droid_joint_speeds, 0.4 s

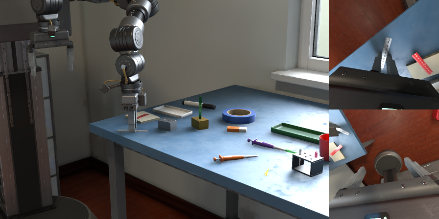R joints 128 -6 -134 108 -35 23 -159, 455 -24 203, 0 0 -100, 0 -100 0, 110. L joints 86 12 -116 65 -64 7 -163, 605 175 12, 0 0 -100, -78 62 0, 14. Torso joints 750. Camera 1977 -545 533, -82 50 -29, 53 85 -2

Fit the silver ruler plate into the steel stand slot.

[0.00, 0.00, 0.00, 0.00, 0.00, 0.00, 0.00, 0.00, -0.05, -0.35, -0.14, -0.67, 0.01, 0.32, -0.23, 0.90, 0.000]
